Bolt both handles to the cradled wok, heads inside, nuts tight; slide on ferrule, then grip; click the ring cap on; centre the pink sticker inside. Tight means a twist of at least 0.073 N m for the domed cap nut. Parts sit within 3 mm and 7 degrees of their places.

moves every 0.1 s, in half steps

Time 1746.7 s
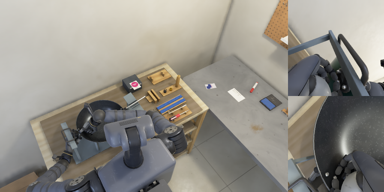C552 R404834432425552458519577561002t517533606i518559607m506543572r491540564l479540558e515801440 L404834433580463548551500414000t518463607i519445608m507456568r490459560l478459555e374800333

Rt500500501m500501501
hold
Rt500504501i500497501m500501502r499500501l500500501
Rt500505500i500496501
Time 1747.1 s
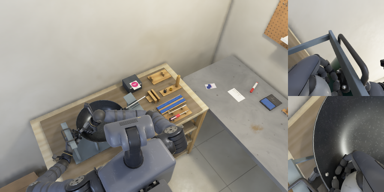C552 R405834432425552458519577561002t517534606i518560607m506544573r490540565l478539559e515801440 L404834433580463548551500414000t518463607i519445608m507456568r490459560l478459555e374800333

Ri500496500m500500501
Rt500498500i500495500
Ri500495500
Rt500499500i500500499
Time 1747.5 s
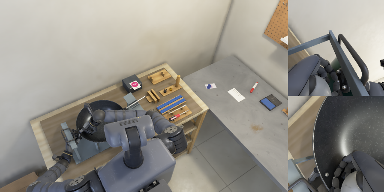C552 R405834432425552458519577561000t517535606i519554608m506544574r490540566l478539559e515801440 L404834433580463548551500414000t518463607i519445608m507456568r490459560l478459555e374800333

Rt501503498i500499498m500500499r500501499l501500499
Rt501504498m500500497r500500497l501500497
R500500500495504496500i501497499
R500500500470520480500m500500497r500500497
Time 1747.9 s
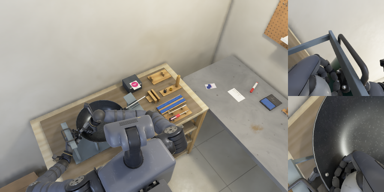C552 R404834432425552458521578559000t518536605i519555607m507544572r490540563l479539557e514801440 L404834433580463548551500414000t518463607i519445608m507456568r490459560l478459555e374800333

R498500499439538464500m500500497r500501498l500501498
R498498499426546456500m500500497r500501498
R499498497424546455500r500501498l500501498e439480485
R499498497422546454500
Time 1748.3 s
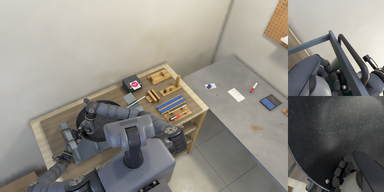C552 R405833432428552455556583506000t517535605i520554607m507544568r490541561l478540555e503798437 L404834433580463548551500414000t518463607i519445608m507456568r490459560l478459555e374800333

R498496499428544456500
R499498497455528473500
R499500497484510491500
hold
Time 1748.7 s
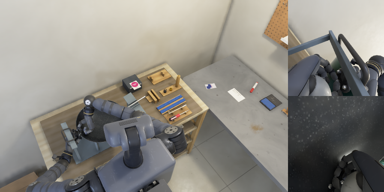C552 R404833431428551452569565466000t517536605i520554607m507544568r490541560l478541554e495795434 L404834433580463548551500414000t518463607i519445608m507456568r490459560l478459555e374800333

hold
R500500500528482517500t501503500m500500499
R501500503555466534500t500501500i500499500m500500499
R504502502569458542500t500499500i500501500m500500501
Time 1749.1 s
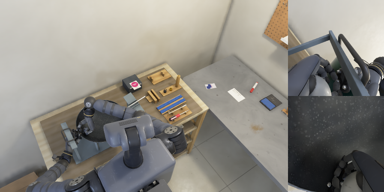C552 R404833431428552454563577489000t518536606i519554608m507544567r490541560l478541554e499797435 L404834433580463548551500414000t518463607i519445608m507456568r490459560l478459555e374800333

R504502502574454544500t500497500i500502500m500500501e562514523
R504500502576454545500t500496500i500503499
R501500503571456543500i500503500
R500502500549470528500t500499500i499504500m500500502r500500502l500500501
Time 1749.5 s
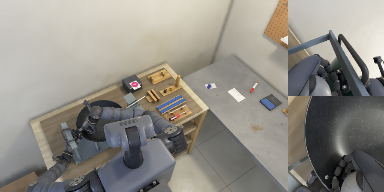C552 R405834432426552457528581551003t517532606i519557607m507544568r490541560l478541554e512800439 L404834433580463548551500414000t518463607i519445608m507456568r490459560l478459555e374800333

R497502497522486514500t500501500m500500504r500499503l501498503
R496500498506496505500m500500504r500500504l500499504
Rt500501501i499501501r500500502l501499503
Ri499501501r500500502
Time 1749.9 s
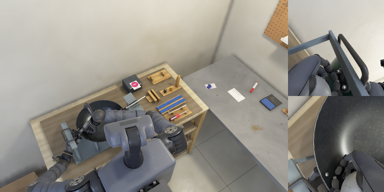C552 R404834432425552458519577561003t517533606i518560607m507544572r490540564l478539558e515801440 L404834433580463548551500414000t518463607i519445608m507456568r490459560l478459555e374800333

hold
Ri500502501
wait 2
Rt500505500i500496501m500500502r500500501l500500501
hold
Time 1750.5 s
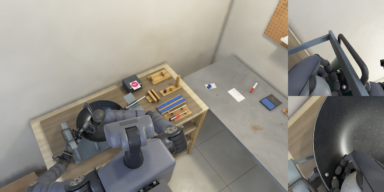C552 R405834432425552458519577561002t517534606i518560608m507544573r490540565l479539559e515801440 L404834433580463548551500414000t518463607i519445608m507456568r490459560l478459555e374800333

Ri500495500
Rt500497500i500495500
Rt500497500i501495500
Rt500499499i500499499
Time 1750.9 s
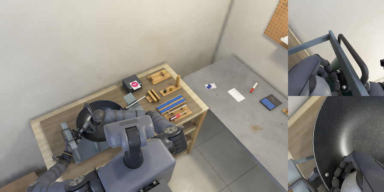C552 R405834432425552458519577561000t517535606i519554608m507543574r490540566l479539560e515801440 L404834433580463548551500414000t518463607i519445608m507456568r490459560l478459555e374800333

Rt501504498i501499498m500500498r500500498l500500498
Ri500499498m500500497r500500497
Rt501505499i501497499m500500497r500500497l501500497
Ri500497499m500500497r500500497
